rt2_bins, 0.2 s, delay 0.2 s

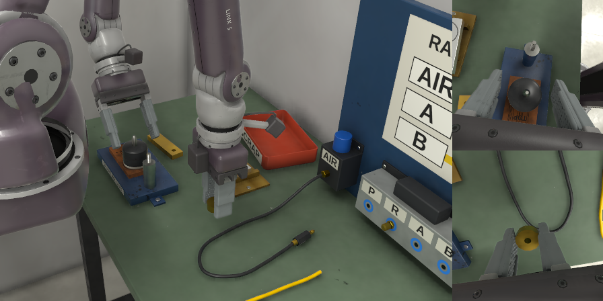R 347 -63 872, 0 1 -100, 2 -100 -1, 30. L 287 180 870, 5 -64 -76, -100 -8 -1, 67. Base. Camera 44 -676 1424, 38 74 -55, 90 -44 3

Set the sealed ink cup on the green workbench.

0 128 128 128 128 128 128 255 128 128 120 127 129 128 72 128 128 128
